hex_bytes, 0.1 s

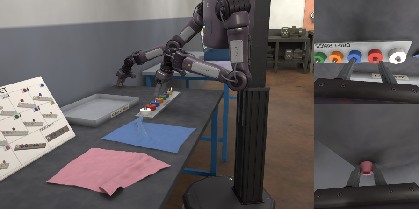R -283 460 2165, -44 82 37, -65 0 -76, 29. L 0 379 1537, -30 94 15, -45 0 -89, 58. Base. Camera 1280, -1 28 96, 100 3 0

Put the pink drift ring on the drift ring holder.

7D480175B800800800FF080080080080080080079F800800800
